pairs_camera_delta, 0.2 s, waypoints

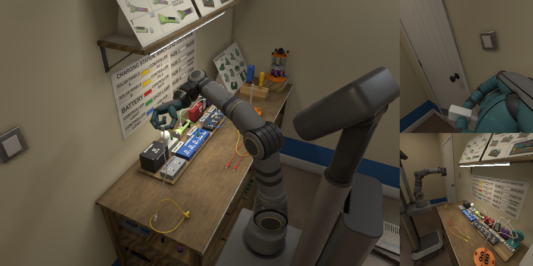R -116 -8 854, -4 92 -40, -100 -2 4, 1, tips 14 28 91, 16 46 93, 6 38 52. Base. Camera 1002, 0 -80 -60

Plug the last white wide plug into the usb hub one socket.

position x=+0 y=+0 z=-1 grip=-1 thumb thumb_x=+3 thumb_y=+24 thumb_z=-17 index index_x=+6 index_y=-23 index_z=-22 | base forward=+0 left=-51 turn_left=-0.2
